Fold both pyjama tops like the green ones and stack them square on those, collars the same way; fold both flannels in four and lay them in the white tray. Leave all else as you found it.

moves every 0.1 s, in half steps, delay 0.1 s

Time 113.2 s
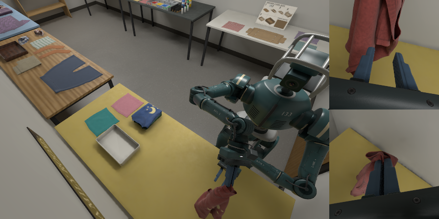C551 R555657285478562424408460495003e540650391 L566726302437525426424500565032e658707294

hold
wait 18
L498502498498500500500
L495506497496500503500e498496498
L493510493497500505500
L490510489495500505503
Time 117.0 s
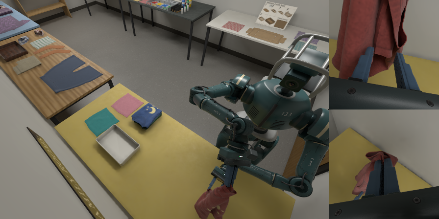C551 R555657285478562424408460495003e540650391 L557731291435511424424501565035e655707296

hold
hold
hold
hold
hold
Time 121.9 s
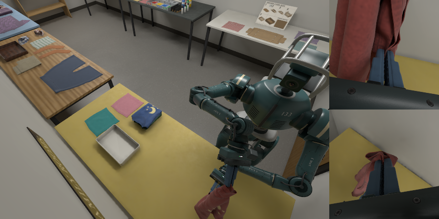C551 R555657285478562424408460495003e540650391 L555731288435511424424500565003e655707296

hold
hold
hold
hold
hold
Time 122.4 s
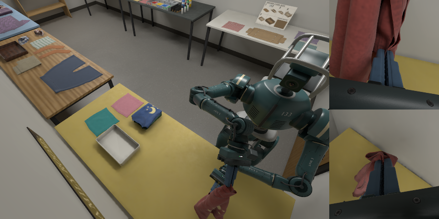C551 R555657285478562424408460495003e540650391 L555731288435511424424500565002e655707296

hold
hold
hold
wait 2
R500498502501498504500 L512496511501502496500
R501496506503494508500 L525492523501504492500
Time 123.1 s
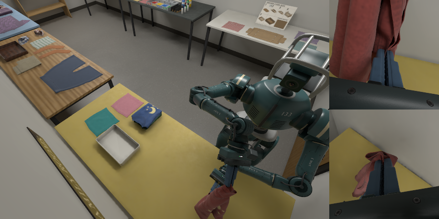C551 R555657285478562424408460494003e540650391 L555731289435511425424500565002e655707296

R501492508506488513500 L539486535503506490500e522486481
R501490510508484517500 L546484540504508487500
R500492512508484517500 L548480538506510483500
R498492512508484517500 L546478528506510483500
R498492514509482519500 L540476515502510484500
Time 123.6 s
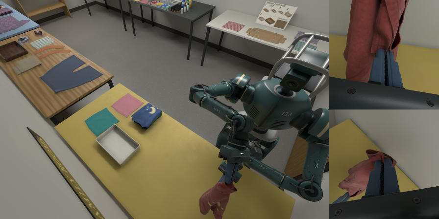C551 R555655288479564426416449480003e540648393 L566727298432522430430507571002e661704291

R498494514507482521500 L537476505498510482500e527466474
R496494517507482523500e498488512 L536474499495510480500
R494492517509482523500e496486519 L536472495495510478500
R492490517509480523500 L536470495495510478500
R493494519509480523500 L535470493495512478500
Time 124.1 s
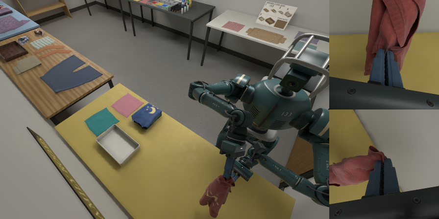C551 R554653292478565427433436463003e539646396 L577720299430533436439520577002e669695284

R491494519509480523500 L535470493493512481500
R491494521507480523500 L535468493493510481500
R491494521507480523500 L533466491495510478500
R489494522509480521500 L531464492495510478500
R489496522509480521500 L529464492495512480500
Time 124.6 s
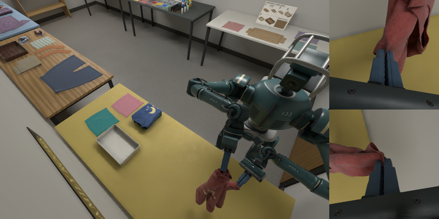C551 R551652298478566428457427447003e537645401 L586711297431543442453535581002e679684279

R489496522509482523500 L527464490493512481500e529450494
R491496521509482523500 L523462491493510479500
R491496521509480523500 L523462491491510477500
R489496522509480521500 L521460489491512479500
R489496522509480521500 L518458487491512479500
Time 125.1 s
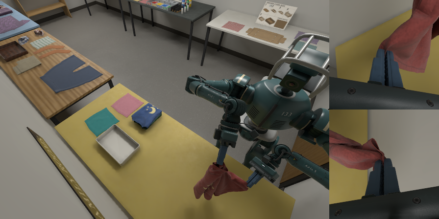C551 R549651304477567430483426434003e536644405 L593701294435552445470548582002e687672277

R489498524509480521500 L518456483489512479500
R487498524509478521500 L518456481489512479500
R487498524509478521500e495494525 L518454481491512479500
R487498524509480523500 L516454482491510477500
R489498526509480523500 L512452482489510477500
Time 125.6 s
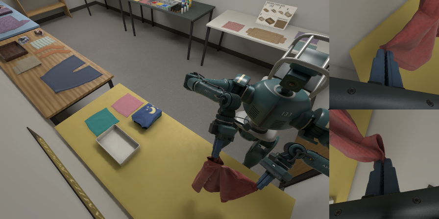C551 R545650310477569431511432428003e534644411 L598688290439560448490559580002e694662278

R489498526509480521500 L510452483489512479500
R491498523509480521500 L508452483489512479500e507462509
R495498523509480521500 L506452485489512479500
R497498523509480521500 L502452488491512479500
R495500523509478521500 L498452488491514479500
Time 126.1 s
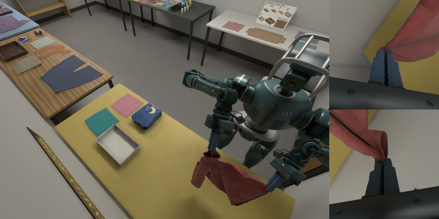C551 R543650317475570433538443427003e533644417 L600675285446566448511567574002e696652280

R497500521509478521500 L498452488491514481500
R497500521509478521500 L498452488489514481500
R499500522509478521500 L496452488489514481500
R501500522509478521500 L496452488491514481500
R501500522507478519500 L496452488491514481500
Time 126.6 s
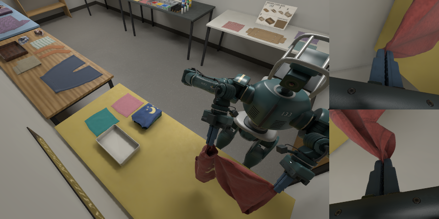C551 R543650323475571433563459434003e532645421 L599662282452571449533569565002e693645282

R503500520507480519500 L498452488492512483500
R502500516506484517500 L497460490492510485500
R502500512506488511500 L497472492494508489500
R501500506505492505500 L499486496
hold
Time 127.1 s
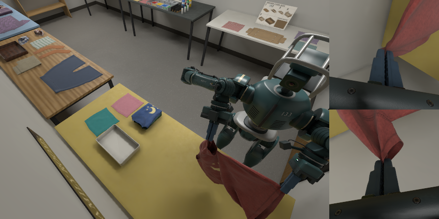C551 R543650327476571434577473442003e531645425 L599652280457574449548567557002e689639285

R500500500500500500500
hold
hold
R500500500
hold
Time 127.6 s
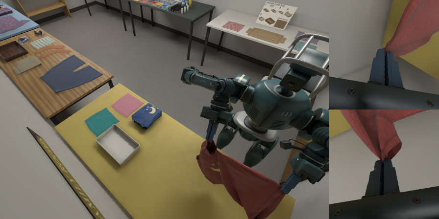C551 R543650327476571434577473443003e531645425 L599652280457574449548567556002e689639285

hold
hold
hold
hold
hold
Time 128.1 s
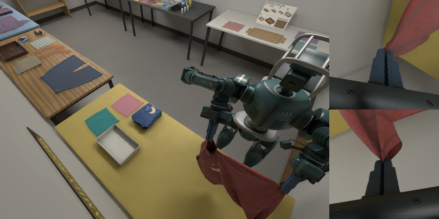C551 R543650327476571434577473443003e531645425 L599652280457574449548567557002e689639285

hold
hold
hold
hold
hold
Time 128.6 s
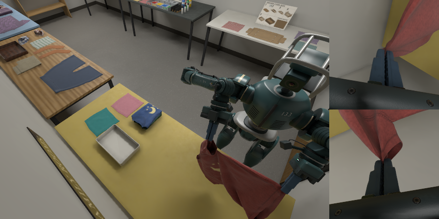C551 R543650327476571434577473443003e531645425 L599652280457574449548567557002e689639285

hold
hold
R492502489 L492500489e498496502
R485502478498502498500 L485500476e494498501
R475506465497504496500 L477502461e490504497
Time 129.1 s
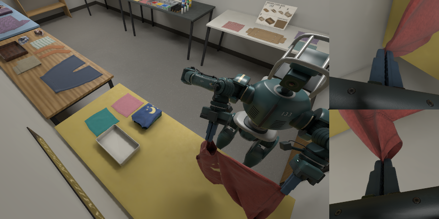C551 R542650326476571434577473443003e531645425 L598652278457574449548567557002e688638285

R468506458497506496500 L471506453498502500500e485508496
R465508452497506494500 L471508449
R465510452497506494500 L471506449496500503500
R465510452497506496500e506500469 L469506450
R466510454497506496500e508498469 L469508452498500502500
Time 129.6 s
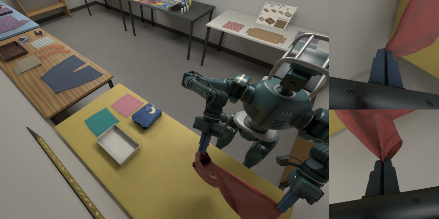C551 R533652314476571434573468439003e532646417 L590653265456573448548568555002e684640284

R466508456497506496500 L469510450498500502500
R466512454497506494500 L469508450
R466512454497506494500 L469510452498500502500
R466514456497506496500 L468512454496500503500
R466516456496504499500 L469514454
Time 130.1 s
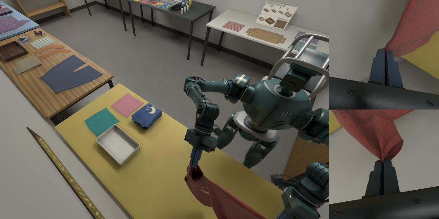C551 R524655301476571434568464436003e534647407 L582656252455572447547569555002e677643284

R466516454496504499500 L469516454496500503500e470506504
R466518454495506497500 L469516452e473504506
R468518458497506496500 L470516456e467510507
R473516467497504496500 L475514465498500502500e470512504
R481512476 L480510474
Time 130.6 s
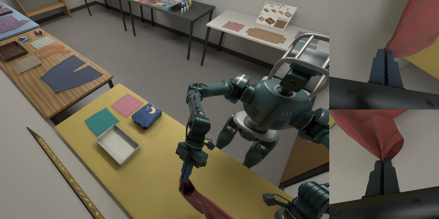C551 R515660289475570433564460434003e537650396 L573660240454570446546571554002e668646286

R490504487 L490504487
L497500496
hold
hold
hold
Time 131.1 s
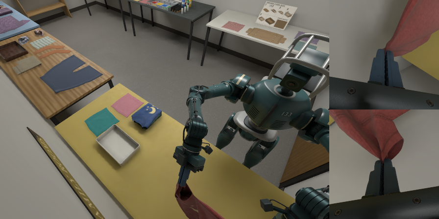C551 R513661287475569433563459434003e539650393 L571661237453570445545572553002e665647286

hold
hold
hold
hold
hold
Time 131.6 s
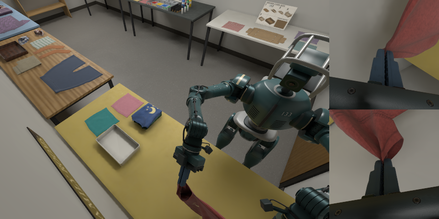C551 R513661287475569433563459434003e539650393 L571661237453570445545572553002e665647286

hold
hold
hold
hold
hold
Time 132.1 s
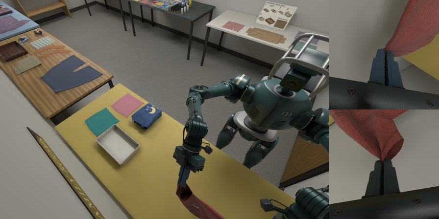C551 R513661287475569433563459434003e539650393 L571661237453570445545572553002e665647286

R486502486 L488502485
R470506472500500498500 L474504469
R463514463 L466512458
R463520469 L471520462
R482526488500502500500 L488528484
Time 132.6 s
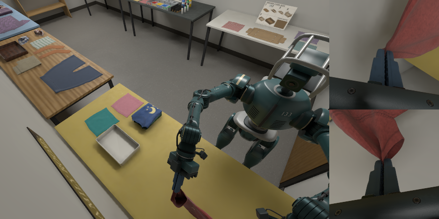C551 R506663281476570433563459434003e543651386 L566663230454570446545571553002e658648290

R503534508 L507532507
R518542526e457522552 L521542523
R525548535e454522565 L527550535
R527552537 L529552536
R527550535 L527548535e548510481
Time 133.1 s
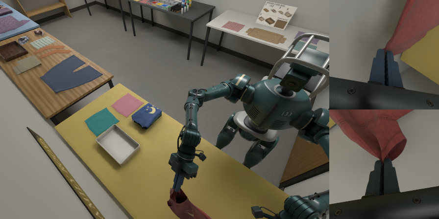C551 R509674286475570433563459434003e538656392 L569674235453569445545572553002e664653285

R527544533502500500500 L527546533502500498500e541508486
R527544533 L527544533
R527544535502500498500 L529544534502500498500
R527544535502500498500 L529544534
R527544535504500499500 L527544535502500498500
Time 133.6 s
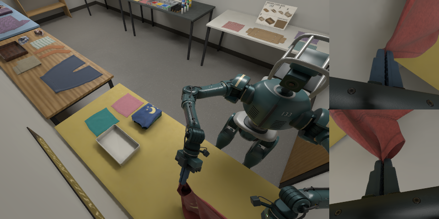C551 R517687295475570433562459434003e531662404 L577686244454570445546571553002e675657281

R527544535 L527544535
R527544535 L529542534502500500500
R527542535502500500500 L529544536504502499500
R527542537e492508533 L529542536
R527544537 L529542536502500498500
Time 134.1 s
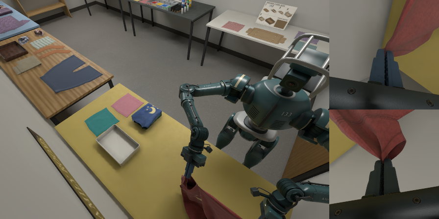C551 R524698305476572435562460433003e528666414 L585698254454572447547570554002e684662279

R529542536502500498500 L527542537
R529544536504500497500 L527542535502500498500e520512497
R527542535 L529544536e520506499
R529542534502500500500 L529542536502500498500e516510500
R529544536 L529542536
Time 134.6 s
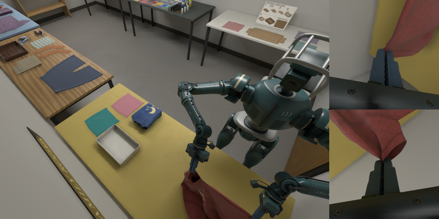C551 R532710314476573436562460432003e527670422 L593710264455573448547569555002e690665278

R527542537502500500500 L529542534
R527544535 L529542534502500498500
R527544535504500499500 L529542536
R529544534 L527544537502500498500
R527544537504500497500 L527546535504500497500
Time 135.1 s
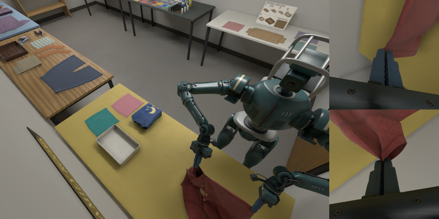C551 R540722324477574437562461432003e527675428 L600722273457574449548567556002e694670277

R527544537506500497500 L527544535506500497500
R527544535506500499500 L529544534505500495500
R527546535506500499500 L529544536
R527546535506500497500 L527544537504500497500
R527544535506500497500e501510510 L527544535505500495500e506512501
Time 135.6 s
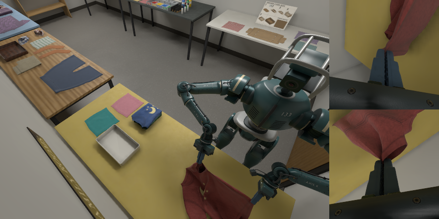C551 R548734334478577440561463430003e527680433 L608734283459577451550564559002e697676278

R527544535506500499500 L527544535
R529544534506500499500 L527544535504500497500
R529546534506502497500 L527544537505500495500
R527544535504502497500 L529542534505500495500
R527546537504500499500 L529544534
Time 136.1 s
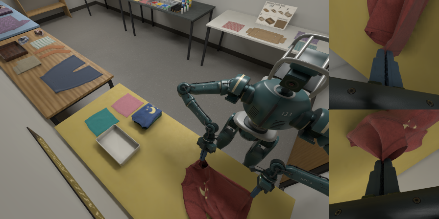C551 R556746343479581444560466428003e528684436 L616745292462580455552559561002e698681278

R527544537506500499500 L527544535504500497500
R527544535506500497500 L527544537505500495500
R527544535506500497500 L527542537505500495500
R529544536506500497500 L529542536503502495500
R529542536506500499500 L529542536504500497500e499524506
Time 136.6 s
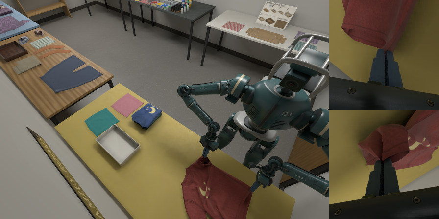C551 R563757353481583448560468426003e529690438 L623757302464583458554555563002e698689279

R529542536506500499500 L529542536506500497500e497522506
R529544536508500497500 L527542537507500493500
R529542536512500496500 L529542536509500491500
R529540538514500496500 L529540536511500490500
R529542538513500494500 L529540538511500492500
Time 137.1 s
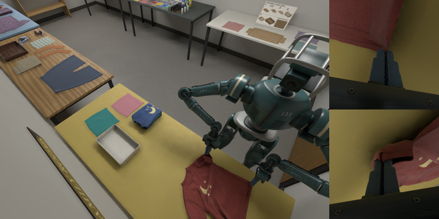C551 R571769363483588455559472424003e531696439 L631769312469588463557548566002e698696281

R529540538511500494500 L529540538511500492500
R529538536512500496500 L529538538511500492500
R524532531510500497500 L524530531509500493500
R517522522508500497500 L517522522505500495500
R510512511 L510512511
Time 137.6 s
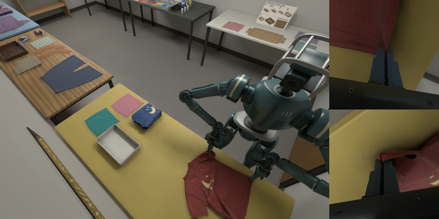C551 R579778372487592464558477422003e533701439 L639778321475592471560538570002e698702283

hold
L500500500
hold
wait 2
R500500500500500500521 L500500500500500500522
hold
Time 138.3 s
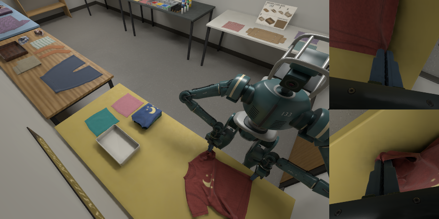C551 R579779373487593465558478422004e533702438 L639779322475593471560538571002e698703284

hold
hold
hold
hold
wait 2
R501488504502504498500 L506488501502500498500
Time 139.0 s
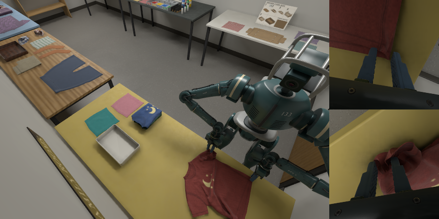C551 R579779373487593465558478421024e533702438 L639779322475593471560538571024e698703284

R501474510505508495505e494482499 L510474503505500495504e505478491
R502460512507512493500 L513462504507500493500e508468487
R501454510509516493500 L512456502509496493504
R499454506509524491500 L508454501511486494500
R495456505509530489505 L506456497512476498503
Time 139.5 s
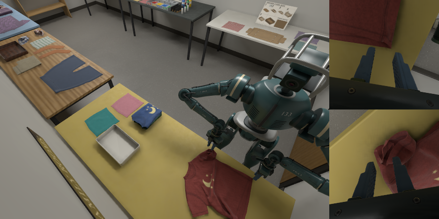C551 R580770375489595472548480414029e532698439 L642770323481595477560530574030e700697282

R489458506507534489500 L501460494512472498500
R487460506507534489500 L499462492512472498500
R485462506507534489500 L497464490512470498500
R481466507507534489505 L496466486512470498505
R477468507505534489500 L496468482512470498500
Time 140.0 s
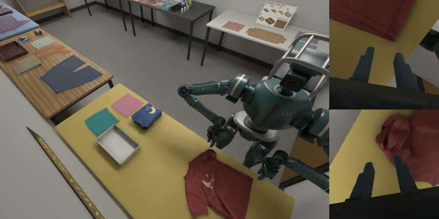C551 R576759377491598481517483403038e530693441 L642760321487598483538520590038e703692281

R475472509505532489500 L493472479512472498500
R479480509505526491500 L493480481510478499500
R485488506505520493500 L494486485506484501500
R490492501
L500498498502498500500
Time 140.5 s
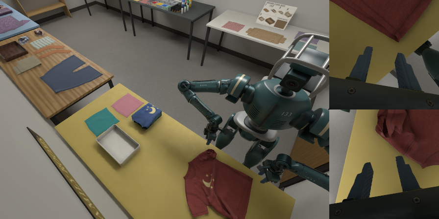C551 R571754379495599487491487401039e530688446 L640754316491599489518512598038e707688280

R500500500500500500500 L500500500
hold
hold
B501497500
B502491500
B503485500
